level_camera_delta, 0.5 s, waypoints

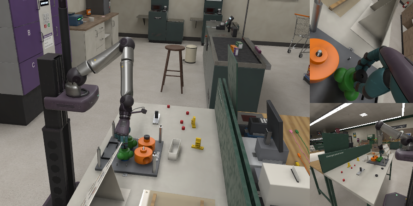R -129 858 1367, 1 100 0, -13 0 -99, 24, tips 12 28 124, 25 63 125, 7 70 126, -10 43 56, -22 42 51. Base. Camera 964, 1 40 91, 100 -4 0

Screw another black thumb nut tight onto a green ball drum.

R497477508500501501534t501483500i500521500m499514500r500498506l500498505 B500499500
